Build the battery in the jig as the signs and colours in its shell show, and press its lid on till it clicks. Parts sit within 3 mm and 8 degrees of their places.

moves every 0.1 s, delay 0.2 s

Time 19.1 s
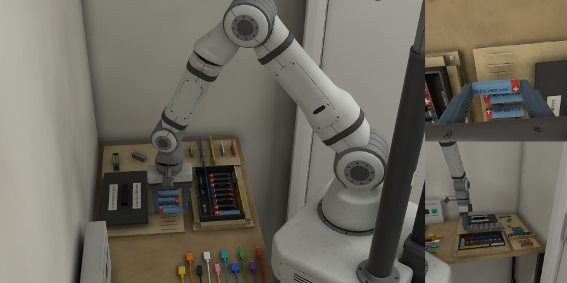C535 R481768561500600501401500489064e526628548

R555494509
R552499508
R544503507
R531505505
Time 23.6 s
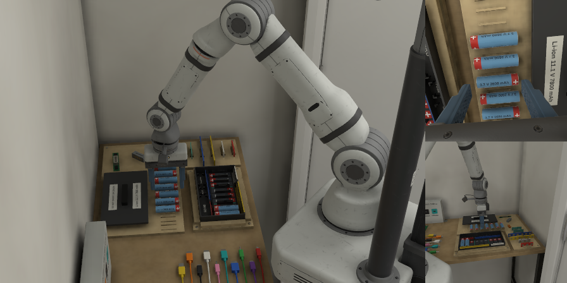C535 R474771583500600500401500490068e523635561

R500505500500500500506
R499510500
R499512500500499500500
R500509500
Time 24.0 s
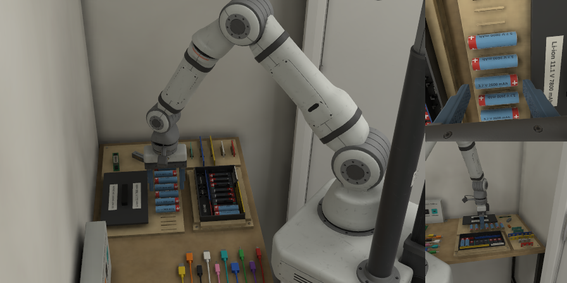C535 R474773583500600500401500490074e521637561

hold
R500501500
hold
hold
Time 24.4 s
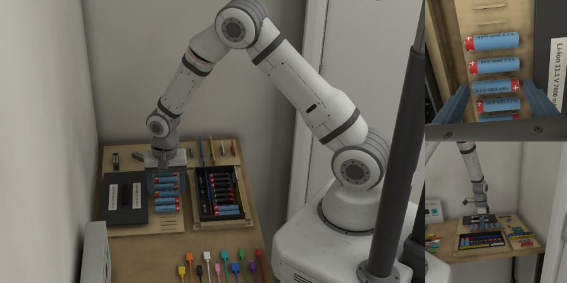C535 R473775583500600500401500489074e520638562

R500500500500500500460
R501500500500500500460
R501500500500500500460
hold
R500500500500500500460
R500500500500500500490
R500496500500500500490
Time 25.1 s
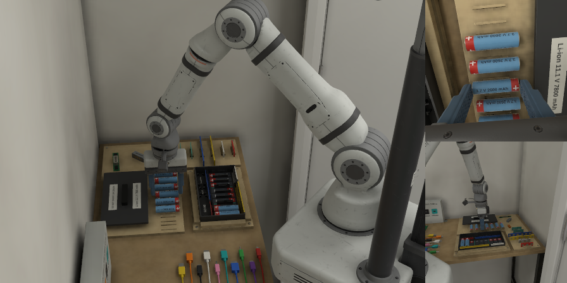C535 R474775583500600500401500489064e520638562

R500490500500500500490
R505485498
R513482496
R527482492
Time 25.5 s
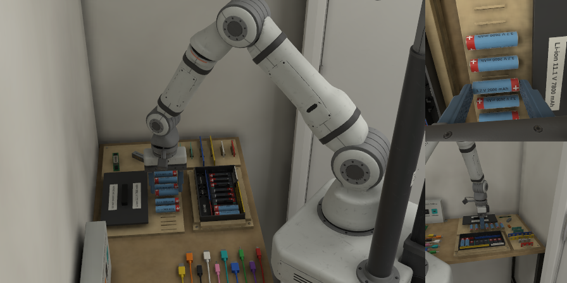C535 R474772583500600500401500489064e522636561

R541484487
R552489483
R558494481
R555498483
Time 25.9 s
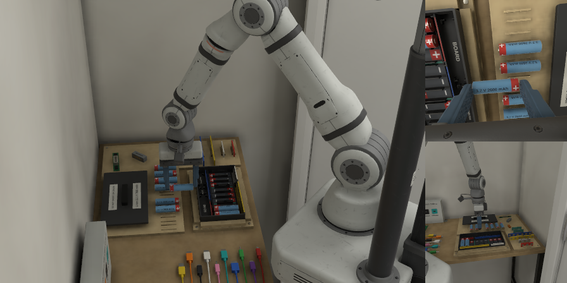C535 R490766578499600501401499489064e533626558

R546502486
R532505490
R519507494
R509506497
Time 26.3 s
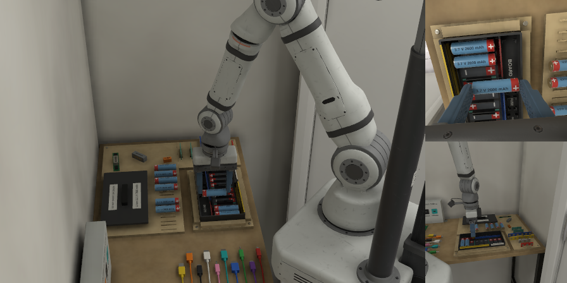C535 R509766572499600500401499489064e541621556

R504503499
hold
hold
hold
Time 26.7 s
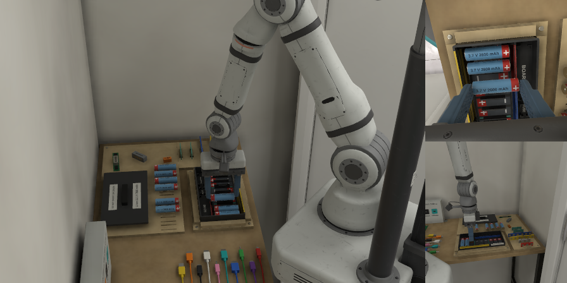C535 R512767572500600500401500489064e540621557

R502506500
R505511501
R507512501
R506509501
R505506500
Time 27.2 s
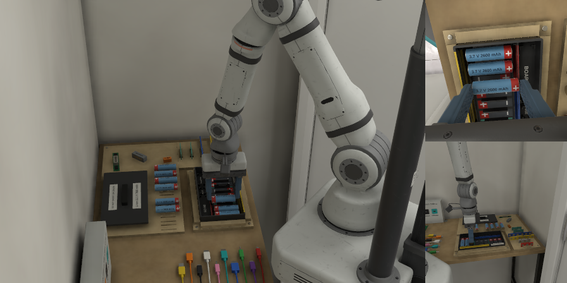C535 R513770572500600500401500489064e538623559

R503505500
R502505500
R501505500
hold
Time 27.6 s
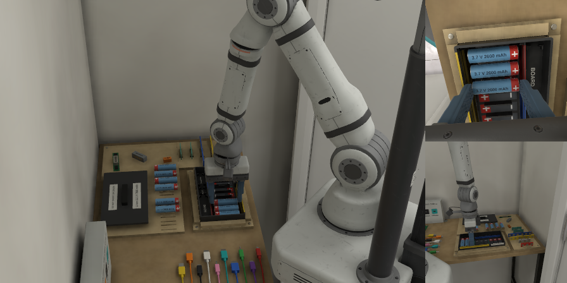C535 R514773572499600500401499489064e536624560

hold
hold
R500501500500500499510
R500501500500500499504
hold
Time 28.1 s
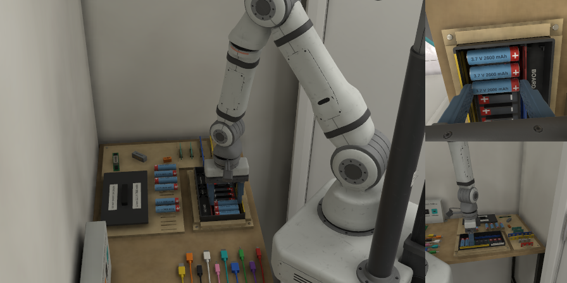C535 R514774572499600500401499489064e536625560

R500501500500500500500
R501500500
R501498500
R501495500
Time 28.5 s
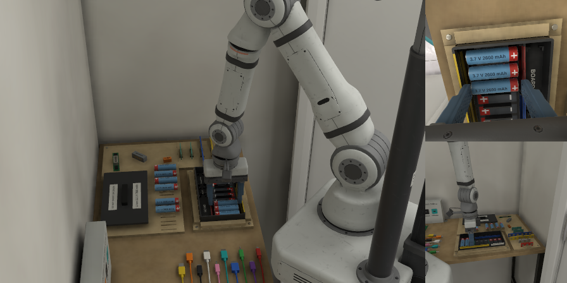C535 R514774572500600500401500489067e536625560

R501491500
R496488499
R487488498
R473489497
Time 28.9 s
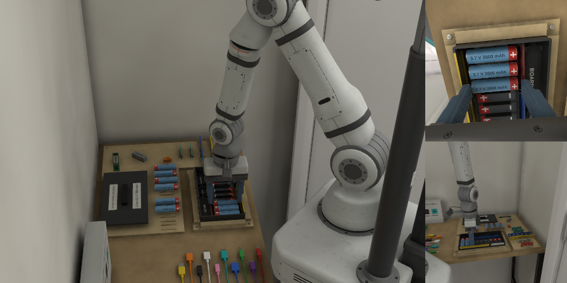C535 R513771572499600500401499489067e538623559

R459492496
R449496495
R442499495
R444502495
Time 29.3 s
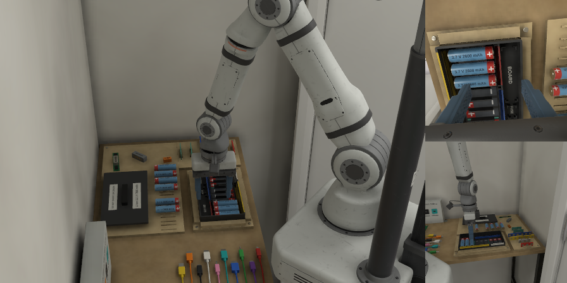C535 R501768571500600500401500489068e534624554

R453505495
R467506496500501501500
R480506498
R490505499
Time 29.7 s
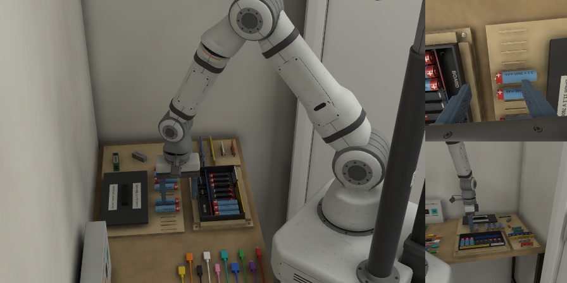C535 R479769568500600500401500489068e524631552

hold
hold
hold
hold
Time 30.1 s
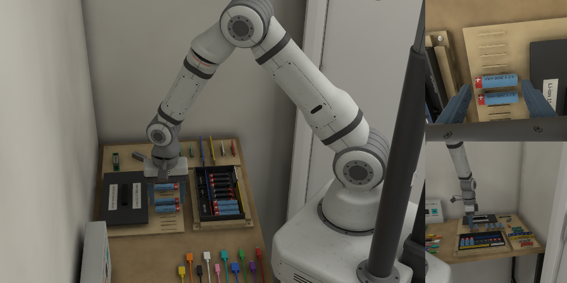C535 R475771568500600500401500490068e522633552

hold
R500505500500500500506
R500510500500499500500
R500512500
R500509500
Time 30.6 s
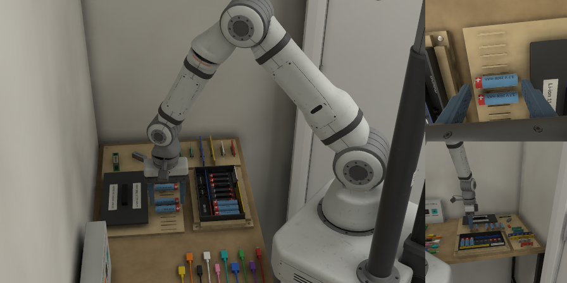C535 R475772568500600500401500490069e521634553

R500505500
hold
hold
hold
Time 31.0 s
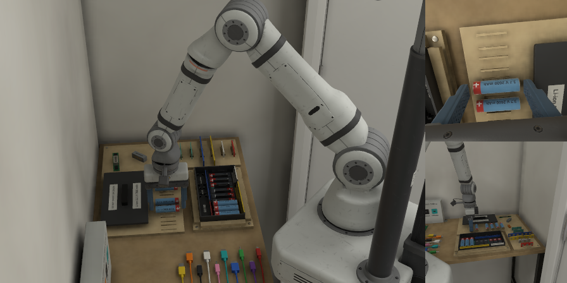C535 R475775568500600500401500489074e520636553

R500499500500500500460
R500499500500500500460
R500500500500500500460
R501500500500500500460
R501500500500500500490
R500500500500500500490
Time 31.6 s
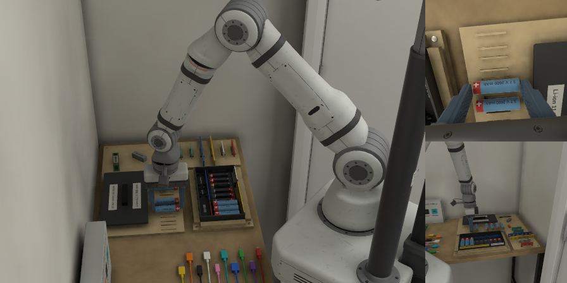C535 R475775568500600500401500489064e520635553

R500497500500500500490
R500491500
R505485501
R513481503
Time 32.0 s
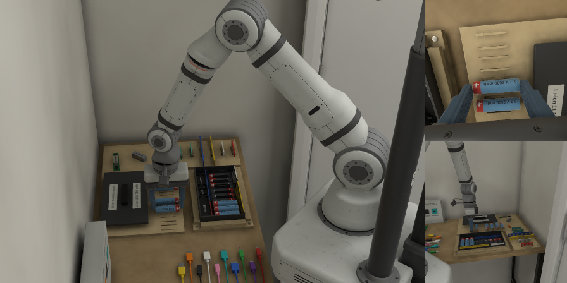C535 R475774568500600500401500489064e521635553

R525482507
R538485511
R549490514
R555494515
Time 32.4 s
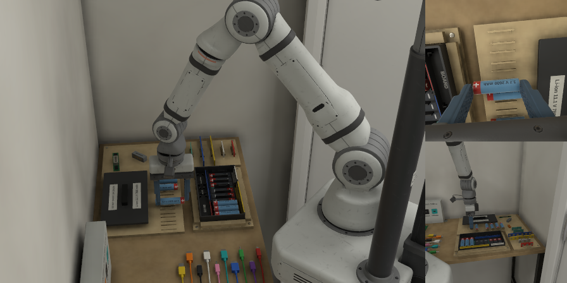C535 R482767570499600500401499489064e529627554

R552498514
R544502512
R531505509
R518507505
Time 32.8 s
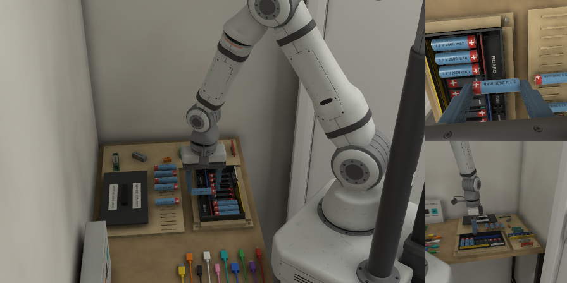C535 R504765576499600500401499489064e540622558

R508506502
R503503501
hold
hold
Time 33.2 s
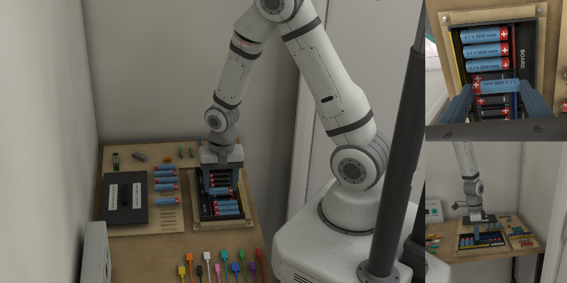C535 R511768578500600500401500489064e540622560

hold
R502506500
R505511501
R506511501
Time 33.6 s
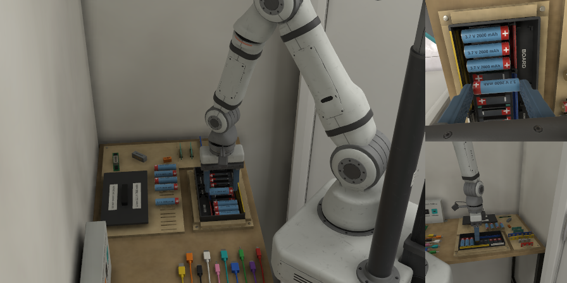C535 R511769578500600500401500489064e540623561

R506508501
R505506500
R503506500
R502505500
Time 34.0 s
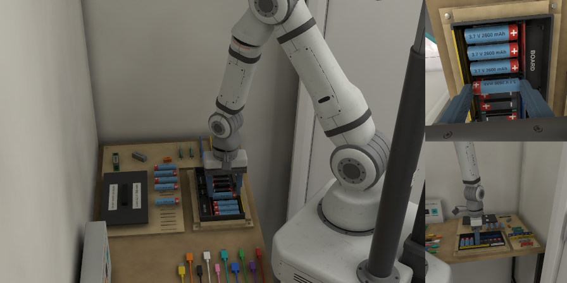C535 R513772579499600500401499489064e538625563

R500504500
R500503500
hold
R500502500
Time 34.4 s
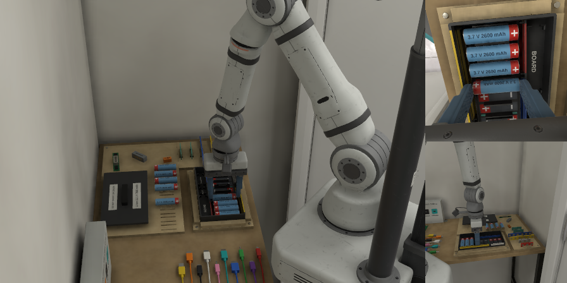C535 R513774579499600500401499489064e537626564

hold
R500502500500500500510
R500502500500500500504
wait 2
R500501500
R500499500
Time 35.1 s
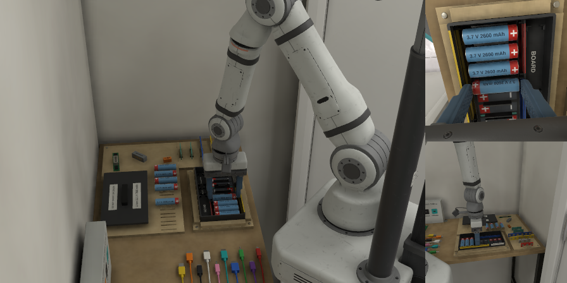C535 R513774579500600500401500489067e537626564

R500498500500500500500
R500493500
R499488500
R491486499
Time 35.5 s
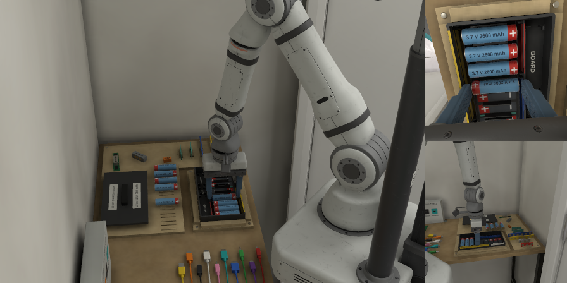C535 R513773579500600500401500489068e537625563

R480488498
R465492497
R453495497
R444498497
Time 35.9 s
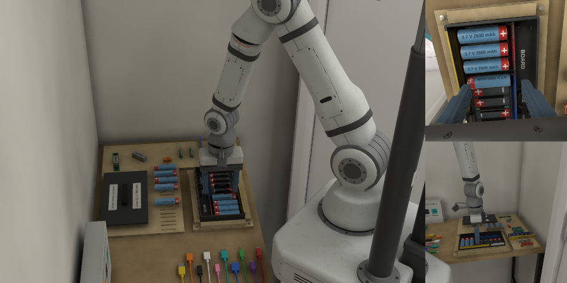C535 R507768578500600500401500489068e537624559

R442501496
R449503496
R460505497
R475506499
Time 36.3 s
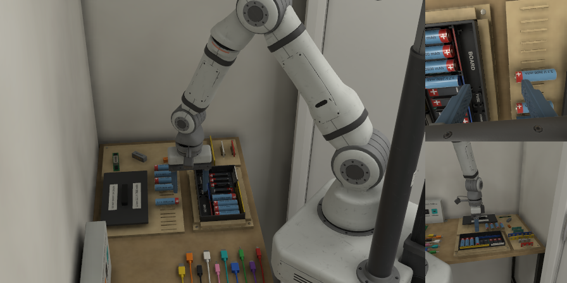C535 R484768576500600500401500489068e527630557

R486506500500501501500
R494504500
hold
R500500500500500500500
